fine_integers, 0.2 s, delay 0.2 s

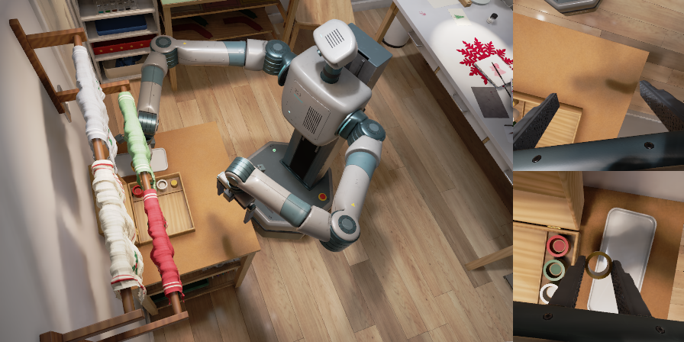R 714 -313 103, 24 -11 -97, -40 -92 0, 41. L 578 92 211, 0 0 -100, 0 100 0, 128. Base. Camera 983 412 1448, -40 -26 -88, -72 68 13
71386,-31267,10258,29960,-6303,3989,4090,57808,9245,21143,2,-31392,-28,12800,0,0,0

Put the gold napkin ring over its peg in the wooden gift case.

66950,-25015,10237,29994,-6300,3918,3519,57801,9238,21149,1,-31406,-16,12800,0,0,0
